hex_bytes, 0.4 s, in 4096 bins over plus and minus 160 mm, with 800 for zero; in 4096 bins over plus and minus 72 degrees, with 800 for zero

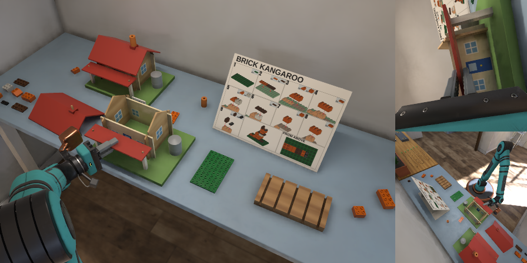R -285 877 747, 75 0 67, 0 100 0, 11. Base. Camera 977, 0 74 68, 100 0 0

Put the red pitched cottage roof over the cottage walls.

7DB7E05737DC8007FC942800800800
